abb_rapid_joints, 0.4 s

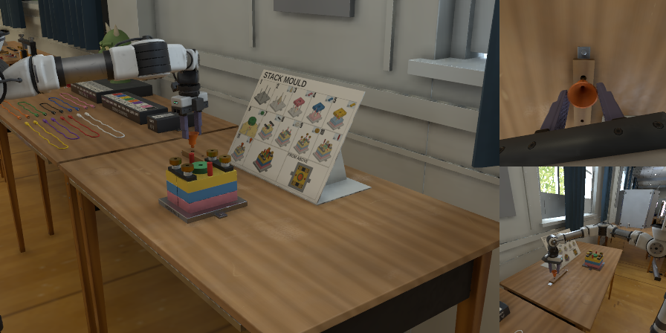R joints 4 95 -101 78 -83 80 129, 741 336 79, 1 0 -100, 83 56 1, 43. Torso joints 654. Base. Camera 482 -1349 564, 24 91 -33, 97 -26 -2
MoveAbsJ [4.4,95.3,-101.4,78.4,-82.7,79.8,128.7], vmax, fine, tool0;
g_MoveTo 42.9;
Set_torso [653.6];
Set_base [0.0,0.0,0.0];

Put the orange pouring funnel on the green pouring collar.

MoveAbsJ [16.0,101.2,-97.7,89.7,-78.8,82.5,133.5], vmax, fine, tool0;
g_MoveTo 39.5;
Set_base [0.1,0.0,0.0];
